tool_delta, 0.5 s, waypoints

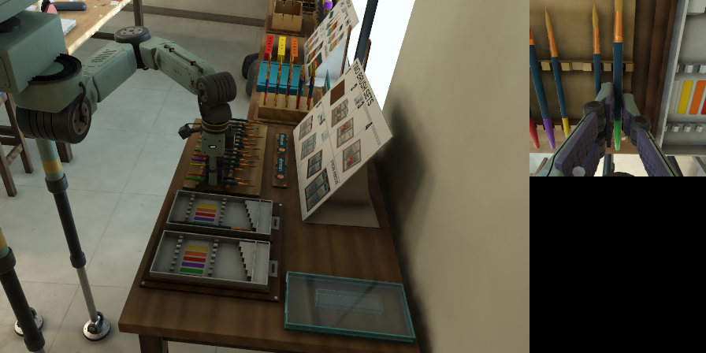R -66 678 866, 0 100 0, -5 0 -100, 8. Base. Camera 1517, 6 61 79, 100 -10 0

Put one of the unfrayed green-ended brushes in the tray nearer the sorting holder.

R500533470488501500492 B500500500
